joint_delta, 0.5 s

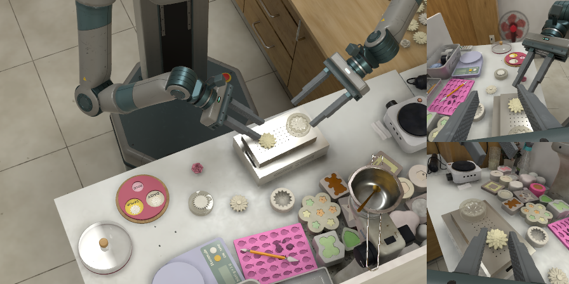R joints 19 15 -38 130 -148 75 -1, 512 66 893, 45 70 -56, 84 -54 0, 38. L joints 67 68 -78 117 -59 35 -52, 554 179 993, 22 -85 -49, -97 -25 0, 70. Torso joints 710. Base. Camera 1384 -389 2545, -46 17 -87, 32 95 2

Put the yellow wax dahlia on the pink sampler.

R497479483448480463481535 L499501500501500500500500 B500500500
